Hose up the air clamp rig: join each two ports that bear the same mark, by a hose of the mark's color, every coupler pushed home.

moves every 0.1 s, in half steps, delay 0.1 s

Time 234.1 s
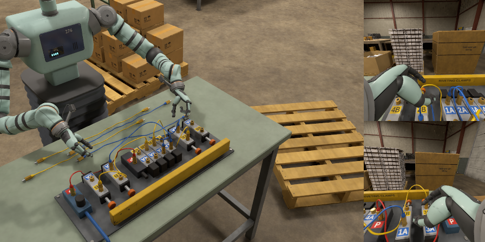C539 R419718478567574509526488404020t513517605i512563605m505536562e319720517 L503717533473572436413511549021t513483605i512434605m506464563e471707640

R491508540467488527500 L507500585522532461500
R494518537469490531500 L510504584521532462500
R492524530471492536500 L510504584521530462500
R487528521474496538500 L507506582521530462500
R485528516475498537500e515498495 L501516568523520459500
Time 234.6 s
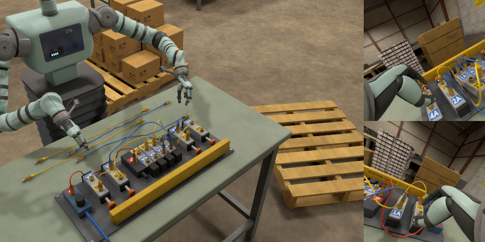C539 R415721487542590490542471414019t513517605i512562606m505536562e318720516 L507717557490590459438527574019t513483605i513439605m506464563e475695662

R484528515475498537500e517498496 L497528551523510456500
R482530514477498538500e519502503 L493540534522500455500
R484530515477496538500 L491546525519492452500
R484530515475496540500 L490548520519490452500
R484530515475498540500 L490548520520490451500
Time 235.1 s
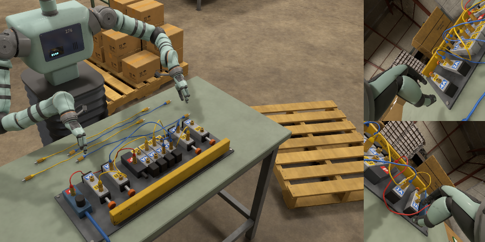C539 R410730491508594467556469423019t513517605i512562606m505536562e322720517 L508727571527594478456532584019t513483605i513439605m506464563e470697672

R484530518477498538500 L493550520521490452500
R484532521477498538500e518506510 L494550519526488459500
R486538528484498539500 L496546513534482474500
R486542536492498541500 L500542506542476489500
R490540542499498540500 L501534501542476498500
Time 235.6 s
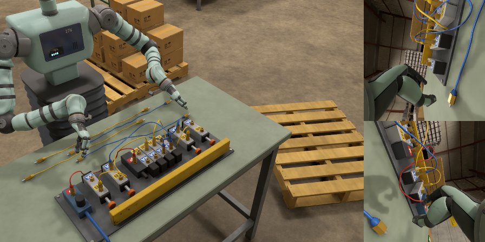C539 R405740496475582448568476431019t513517605i512562606m505536562e328723521 L508741577561579505458527586019t513483605i513439605m506464563e459713668

R494534540505500534500 L500528500538480502500
R495528536506500527500 L500522500530482503500
R496520529505500521500 L499514501523486502500
R497510516502500513500 L497506500
L497500500504498501500
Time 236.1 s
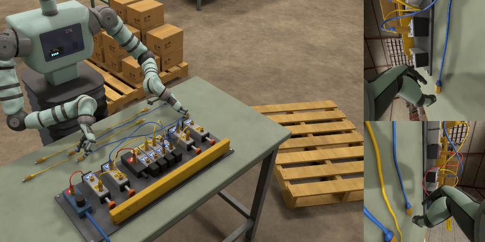C539 R403749505452572449573500431019t513517605i512562606m505536562e334727531 L508749578557571541442500582019t513483605i513439605m506464563e457720652

hold
R497498500
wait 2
Lt500498500i500502500
hold
L497496500t500492499i501508499m500500498
L496490499497500500500t500497500i500503500m499500500
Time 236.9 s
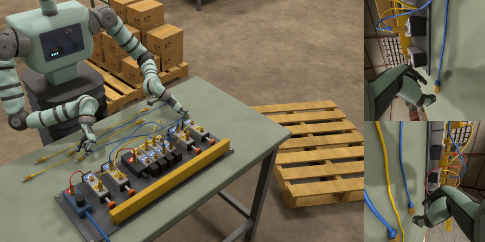C539 R402749506451571449573501431019t513517605i512562606m505536562e335728531 L508749578556571543441498581017t513482605i513440605m506464563e457720651

L497476500493498505500t500493499i501507499m500500499
L500460503485494511500t500501500i500499500m500500501
L502434504474492520500
L503410505466488526500i499497501
L503396503462486530500
